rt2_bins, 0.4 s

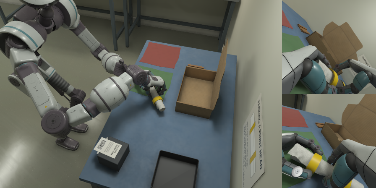R 791 -71 910, -1 6 -100, 79 61 3, 31, tips 20 28 154, 29 80 155, 6 80 155. L 747 -23 916, 62 -79 0, -79 -62 1, 52, tips 21 -18 154, 30 -91 155, 6 -90 155. Base. Camera 997 -1006 1939, -20 65 -74, 96 29 0

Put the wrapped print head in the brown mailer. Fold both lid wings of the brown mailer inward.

0 128 128 128 128 128 128 220 128 128 128 128 128 128 128 128 128 128 128 128 128 128 128 136 128 130 128 128 125 128 128 125 128 128 128 128
